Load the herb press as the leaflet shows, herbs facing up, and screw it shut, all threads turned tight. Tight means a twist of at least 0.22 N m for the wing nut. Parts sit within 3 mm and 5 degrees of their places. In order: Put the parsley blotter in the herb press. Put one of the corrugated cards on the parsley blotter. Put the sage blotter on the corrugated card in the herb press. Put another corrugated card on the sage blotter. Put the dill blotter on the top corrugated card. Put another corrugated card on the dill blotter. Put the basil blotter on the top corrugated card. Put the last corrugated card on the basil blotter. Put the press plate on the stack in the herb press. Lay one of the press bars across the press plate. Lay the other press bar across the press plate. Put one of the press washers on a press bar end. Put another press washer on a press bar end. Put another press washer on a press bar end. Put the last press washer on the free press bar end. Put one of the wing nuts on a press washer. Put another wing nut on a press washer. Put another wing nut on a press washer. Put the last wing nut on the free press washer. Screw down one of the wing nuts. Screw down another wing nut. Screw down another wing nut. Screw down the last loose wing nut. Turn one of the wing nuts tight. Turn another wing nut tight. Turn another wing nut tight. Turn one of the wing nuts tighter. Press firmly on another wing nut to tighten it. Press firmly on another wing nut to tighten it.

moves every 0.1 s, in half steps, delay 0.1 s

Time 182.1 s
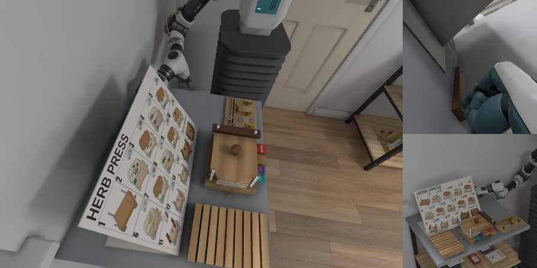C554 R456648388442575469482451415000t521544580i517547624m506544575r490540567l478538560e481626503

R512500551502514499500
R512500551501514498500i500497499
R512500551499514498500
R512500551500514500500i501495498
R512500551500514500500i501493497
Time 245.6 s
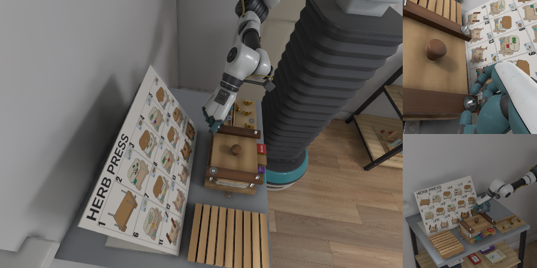C554 R525630350500600500445500417017t517525606i517568608m507545564r490542557l478541551e555578450

R527460510502498501500m500500506l500499506
R547454518502496501500m500500504
R569468528502494501500m500500503r500500502
R587492537501492498500r500500502l501500502
R595520543501492498500
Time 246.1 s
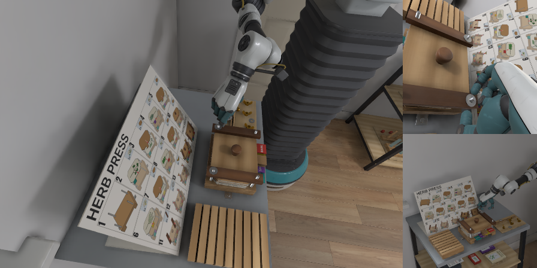C554 R533623354499600501447500415016t517525606i517569608m506543573r490541564l478539558e553575455

R595538546501494498500
R594548550r500500501
R592550553
R588546556498500499500
R579540556498502499500
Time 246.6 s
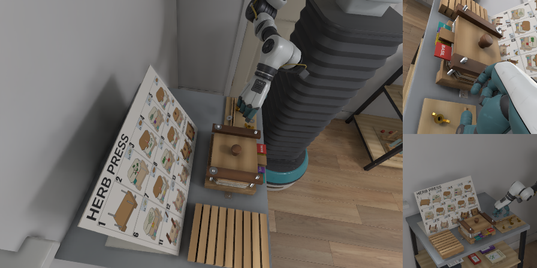C554 R557632366500600501450501413016t517525606i517569608m506543574r490541566l479539560e573587467

R560530545498502499500
R540520531500502500500
R520508513
hold
R501498498
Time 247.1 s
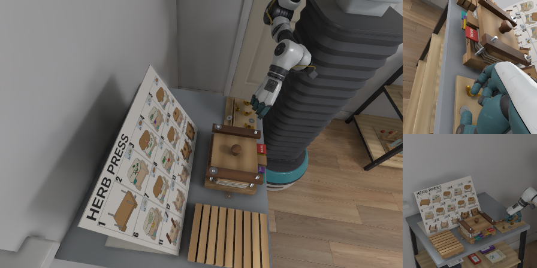C554 R570639376500600500449500414016t517525606i517569608m506543574r490541566l479539560e592591477

hold
hold
B502501497
B506505489
B513511477
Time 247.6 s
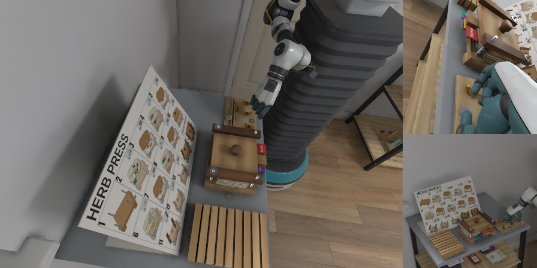C554 R570639376500600500449500414016t517525606i517569608m506543574r490541566l479539560e592591477

B521516465
B529521454
B535525445
B540528436
B543530429
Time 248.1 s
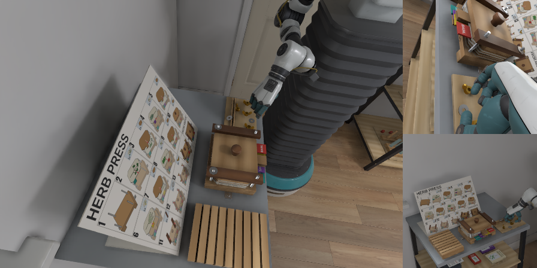C554 R569639376500600500437500422016t517525606i517569608m506543574r490541566l479539560e606591472

B546531425
B549533422
B549533421
B547532423
B546531426
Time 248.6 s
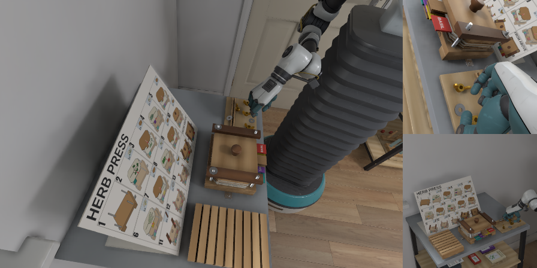C554 R566639376500600500418500442016t517525606i517569608m506543574r490541566l479539560e627591459

B542529432
B537527439
B532523447
B526518458
B519513469
